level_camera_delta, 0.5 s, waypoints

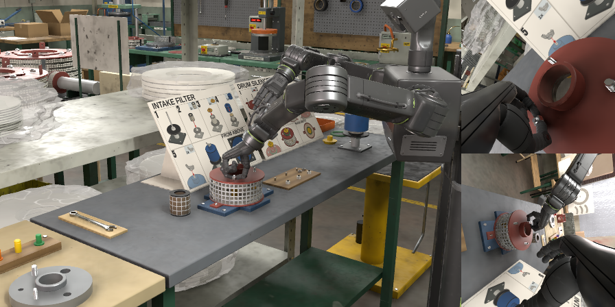R 108 382 1815, -52 84 15, -27 0 -96, 72, tips 13 -3 104, 18 82 105, 4 81 105, -11 82 102, -23 82 89. L 13 531 1557, -4 98 -18, 95 -2 -31, 1, tips 16 -30 90, 15 -50 92, 5 -36 56, -8 -34 50, -18 -33 46. Base. Camera 614, 0 28 96, 100 -1 0

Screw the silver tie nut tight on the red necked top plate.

R500500500500500500499t500499500i500500499m500501500r500499500l500500500 L497498498501557502499t498499499i500501498m500499499r500499498l500499498 B500500500
